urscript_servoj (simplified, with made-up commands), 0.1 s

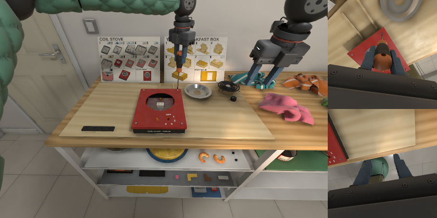R joints 128 69 -102 134 109 -94 65, 528 -301 264, 14 0 -99, 0 -100 0, 50. L joints 117 20 -104 93 115 -84 22, 765 -67 245, 1 -1 -100, -73 -68 0, 32. Torso joints 589. Base. Camera 146 -3 476, 75 1 -66, 2 -100 0
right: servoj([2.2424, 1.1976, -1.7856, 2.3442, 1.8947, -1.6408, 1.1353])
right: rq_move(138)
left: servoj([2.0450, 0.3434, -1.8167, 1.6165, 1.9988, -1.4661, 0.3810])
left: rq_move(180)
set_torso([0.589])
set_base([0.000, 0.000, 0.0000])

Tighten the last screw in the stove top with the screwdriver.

left: servoj([2.1006, 0.3250, -1.8912, 1.6145, 2.0506, -1.4194, 0.8712])
left: rq_move(202)
set_base([0.000, 0.000, -0.0002])
